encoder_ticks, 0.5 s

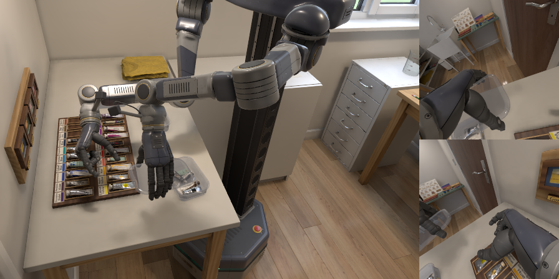R joints -28 37 62 71 28 -86 -22, 570 -76 116, -13 78 -61, 99 17 0, 47, tips 15 5 125, 15 89 125, 7 43 74, -10 40 66, -21 39 60. L joints 7 92 -114 80 -114 91 -29, 541 79 154, 19 -8 -98, -37 -93 1, 96, tips 16 16 121, 22 -113 120, 4 -108 124, -12 -110 120, -28 -104 102. Torso joints 666. Base. Camera 919 578 804, -61 -48 -63, -67 74 9
1728,2474,2758,2855,2370,1073,1798,47,15,5,125,15,89,125,7,43,74,-10,40,66,-21,39,60,2126,3095,752,2963,746,3081,1715,96,16,16,121,22,-113,120,4,-108,124,-12,-110,120,-28,-104,102,666,0,0,2048

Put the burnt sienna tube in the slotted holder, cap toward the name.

1628,2417,2585,3022,2247,957,1687,17,15,25,125,15,66,126,7,43,74,-10,40,66,-21,39,60,2127,3074,768,2807,952,3234,1956,96,10,-15,124,23,-85,127,4,-96,125,-11,-95,124,-28,-100,104,665,0,0,2048
